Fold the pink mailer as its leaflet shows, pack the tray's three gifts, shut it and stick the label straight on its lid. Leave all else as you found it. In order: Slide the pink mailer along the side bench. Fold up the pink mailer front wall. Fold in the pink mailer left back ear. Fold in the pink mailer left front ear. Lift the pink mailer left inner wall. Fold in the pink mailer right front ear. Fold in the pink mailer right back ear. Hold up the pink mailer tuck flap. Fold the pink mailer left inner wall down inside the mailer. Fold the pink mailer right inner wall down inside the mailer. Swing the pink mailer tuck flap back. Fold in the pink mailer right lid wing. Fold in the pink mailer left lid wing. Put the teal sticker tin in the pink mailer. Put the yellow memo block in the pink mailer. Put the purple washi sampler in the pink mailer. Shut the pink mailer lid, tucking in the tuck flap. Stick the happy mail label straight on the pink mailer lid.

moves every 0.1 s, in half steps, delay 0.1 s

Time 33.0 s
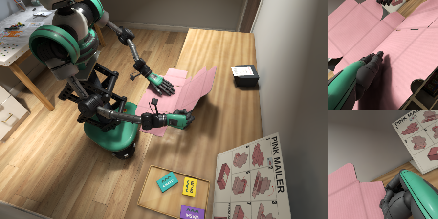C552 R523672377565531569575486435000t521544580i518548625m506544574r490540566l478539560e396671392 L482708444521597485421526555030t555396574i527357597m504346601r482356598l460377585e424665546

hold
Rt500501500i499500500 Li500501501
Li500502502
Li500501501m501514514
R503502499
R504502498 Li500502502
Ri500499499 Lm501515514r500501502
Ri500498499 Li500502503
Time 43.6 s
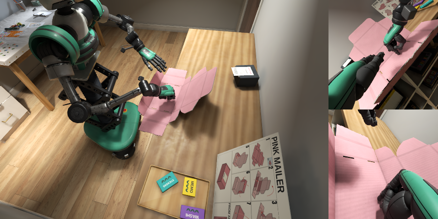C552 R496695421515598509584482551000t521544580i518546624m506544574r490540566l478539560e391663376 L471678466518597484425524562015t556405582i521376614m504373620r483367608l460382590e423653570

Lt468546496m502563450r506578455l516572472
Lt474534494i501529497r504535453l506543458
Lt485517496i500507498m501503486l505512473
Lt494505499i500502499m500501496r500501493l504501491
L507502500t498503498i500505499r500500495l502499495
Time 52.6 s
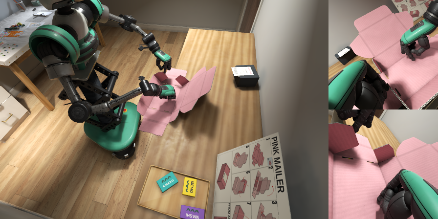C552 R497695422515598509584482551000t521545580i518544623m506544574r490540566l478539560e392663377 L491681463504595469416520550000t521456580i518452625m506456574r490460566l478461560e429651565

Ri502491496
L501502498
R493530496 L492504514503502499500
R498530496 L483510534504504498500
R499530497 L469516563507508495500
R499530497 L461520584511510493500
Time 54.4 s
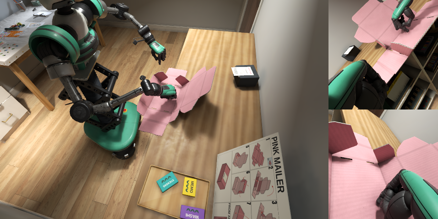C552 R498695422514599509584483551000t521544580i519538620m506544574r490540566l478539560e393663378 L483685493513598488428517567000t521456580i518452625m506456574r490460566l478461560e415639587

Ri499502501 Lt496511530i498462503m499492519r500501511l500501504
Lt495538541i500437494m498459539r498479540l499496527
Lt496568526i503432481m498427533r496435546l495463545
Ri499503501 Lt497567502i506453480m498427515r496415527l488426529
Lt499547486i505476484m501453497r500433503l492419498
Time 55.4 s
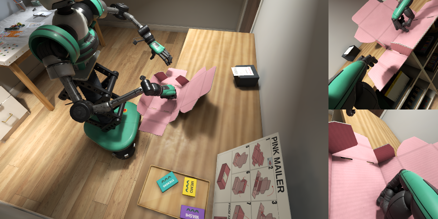C552 R498695422514599509584483551000t521545580i519539620m506544574r490540566l478539560e393663378 L482686493514598488428519566096t515536607i521371607m504370608r487370605l470377586e414639588

Ri499500501 L470572524489494487500t500501499
R498528496 L461592531485492482500
L459606527483492481500
Ri499502501 L468606519485492482500
L498592503491492488500
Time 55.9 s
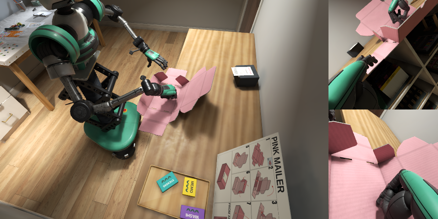C552 R498695422514599509584483551000t521544580i519537619m506544574r490540566l478539560e394663378 L475704499527594478427535559096t515537606i521371607m504370608r487370605l470376585e401644592

L527570490495492493500
Ri499504502 L548530481
L549494482498498499500t500498502i500501502m500502502r500501501l501500500e539504483
Ri498505502 L539456488495502504500t500497502i500501501m500501500l501500500e549470507
L521434496491504511500t500494504i500503502m500502500r500503503l501502502
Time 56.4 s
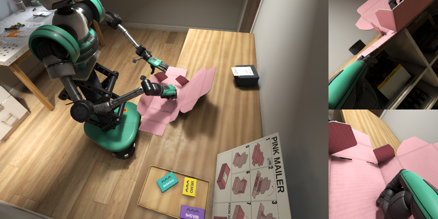C552 R499695422514599509584483551000t521544580i519537619m506544574r490540566l478539560e394663378 L482714496532591475427541555096t515536607i521371608m504371609r487370605l470376585e398655585

Ri498506503 L507420495486504520500t500488508i499507504m500503501
R495526497i498506503 L505418491482504527500t500487509i499508505m499503502r500505504l501503504
L505420480478502531500t500482510i499510505m500505502
Ri498507503 L503424471477500533500t501481509i500510505m500506503r500504503l501503503
L499430462476498534500t501484507i500508504m500505503r500503503l501503503
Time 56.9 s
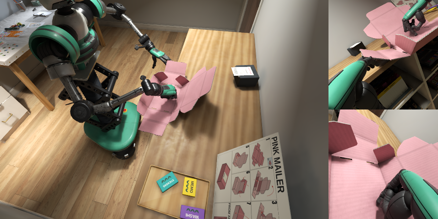C552 R498695422514599509584483551000t521545580i519537619m506544574r490540566l478539560e394664378 L483695493514591461421534551096t515518618i520382614m504377611r487375610l471379589e409640591

L499434458476498534500t501488505i500505503m500504503r500503502
L501440450475494532500t500490502i500504502m500504502r500503503l500502503
L501448445474492529500t500491502i500505503m500505503r500504503l500503503
L499456442475490527500t500491501i500506503m500506504r500505504l500505504
L498460443477492524500t500492501i501505503m500505504r500506503l500505504
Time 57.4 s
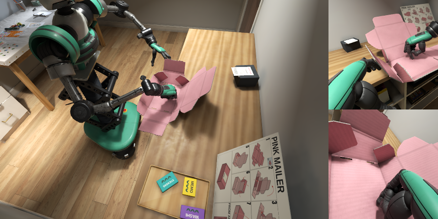C552 R498695422514599509584483551000t521545580i519538619m506544574r490540566l478539560e394664378 L482679481492581442412521542096t516499625i520392619m504384616r487380614l472385594e416636589

Ri498506503 L495468444481494521500t500492500i501505503m500505504r500505503l500503503
L498476448483494518500t500492500i501505503m500506504r500506503l500503502e520514477
L502484464486494513500t499526494i501493500m500502504r500504503l499500500
Ri498505503 L508490486488496509500t499526496i501494501m500496500r500501501l500504503
L516500516492498507500t499521497m500500502r500504503
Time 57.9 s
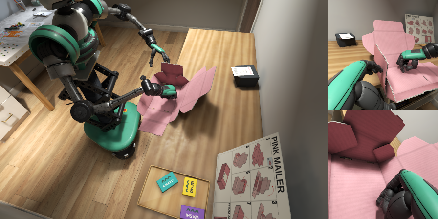C552 R499695422514599509584483551000t521545580i519537619m506544574r490540566l478539560e394663378 L480672470484570430407513534094t515501624i520395623m504390622r487388619l472391599e420639584

L523508541494500506500i501498499m500499500r500505503l500505503
L529512554496500502500t500488503i501505501m500505502r500506502
L530514556t500477504i500511503m500508502r500506501l500503502
L531518555t501469504i500514503m500511503
Ri498506503 L531516555t501473502i500511502m500509502
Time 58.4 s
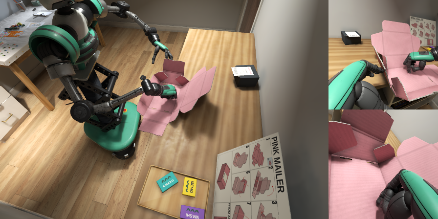C552 R499695422514599509584483551000t521545580i519537619m506544574r490540566l478539560e394663378 L486673480483566427406512533086t515499625i520403627m504394624r488395621l472396603e418636587

L534506554t500512498i501494498m500504501r500504500l500503502
L534492554503500499500t499520498i501487497m500502500r500502500l500501501
Ri498507503 L530484547505500499500i501488497r500504500l500503502
L525480537i500494498
L514486520503502499500
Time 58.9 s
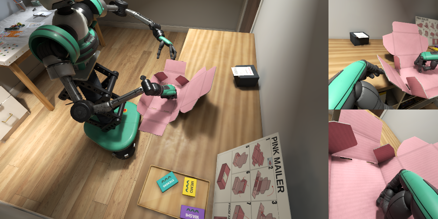C552 R498695422514599509584483551000t521545580i519537619m506544574r490540566l478539560e394663378 L493673493483568428406512533087t515504625i521403627m504401625r488400622l472400605e415634590

hold
hold
Lt501498500i500493498m500501500
Lt501493501i500495499m500503500
R496522495i498506503 L506498490503500499500t500497500i501496498m500505500r500505500l500502501
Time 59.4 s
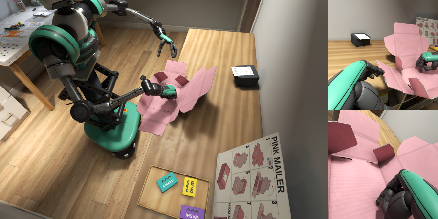C552 R498695422514599509584483551000t521545580i519538619m506544574r490540566l478539560e394663378 L494671495483568429407512534086t515504625i520403627m504401625r488401622l472401605e415634590

R498516496 L509488473506504497500t500493500i501504499m500510500r500511500l501507503
R498502496i498505503 L514474448513508494500t500492499i500508499m500512500r500512500l501508503
R497486494499502502500 L517460422519512490500t500491499i500510499m500512500r500512500l501509503
R492464486502506501500i499503502 L519452407525514489500t500491500i500510500m500512500r500512500l500510501e575482446
R479440472507516500500i499503502 L517450402528516488500t500489500i500512500m500512500r500512500l500513501
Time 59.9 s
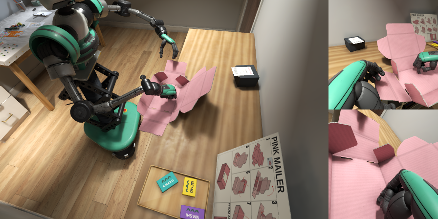C552 R498694422513599508585485550000t521545580i518542622m506544574r490540566l478539560e394663378 L497666484482576437409512541063t515492624i521411625m504416625r488415622l473411609e422633586

R464426459509524501500i499504502 L513460408526518487500t500489500i500513500m500512500r500512500l500512500
R454420448511530502500i499505502 L504480417524522486500t500491500i500511500m500505500r500505500l500510500
R445428443512532503500e443484467 L498498427525524484500t500496500i500507500r500504500l500504500
R435446440517532503500e425488471 L492508433526526483500t500493498i500504499m500503499r500502500l500503500
R425468438519530504500e408490475 L491514435524526482500t500500499i500502500m500502500
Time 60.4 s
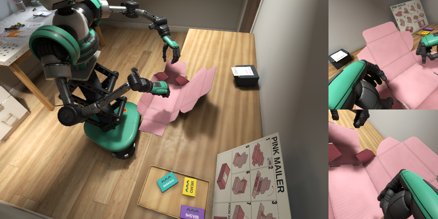C552 R488676410515598514594481529000t521545580i517547624m506544574r490540566l478539560e384660370 L498661464483590459420511559038t515480625i521427625m504427625r488428622l473426609e438629569

R416488438519528504500e391494486 L490516437523526483500t500499500m500501500
R410500437521526503500e380502507 L490516432523526483500t501489498i500507499m500502499l500501500
R405504436522526501500e376508528 L488522429523526483500t500501501i500501500m500501500
R406512439521526503500e381514547 L485534422522526482500t500498500i500502500
R413524448520524502500 L484546419519526483500t499504501i500498501
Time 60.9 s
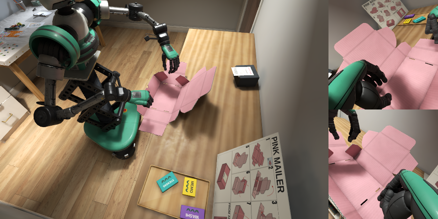C552 R466674395519594527598480502000t521544580i517547624m506544574r490540566l478539560e357659369 L496666447489598482437507577028t516474624i521431625m504431625r488429622l473427609e447627552

R422544462518520501500 L485560429517522487500
R435570481517516498500 L492580449515518495500
R449580496514512496500 L502592473512514500500e498524448
R464572502509508496500 L504592489508510502500
R477548503506506497500 L505578496506506501500
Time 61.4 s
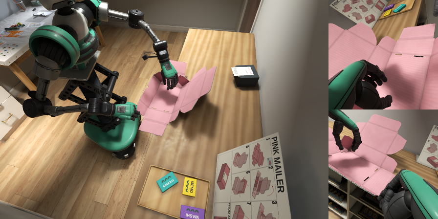C552 R450688389525589537597479485000t521544580i517547624m506544574r490540566l478539560e334662386 L494684435494600496451500587031t515476624i521430626m504430625r488429622l473428609e449630534

R487524502 L501558498
R496506500 L500540500
L500526500
L499520502m500499501
hold
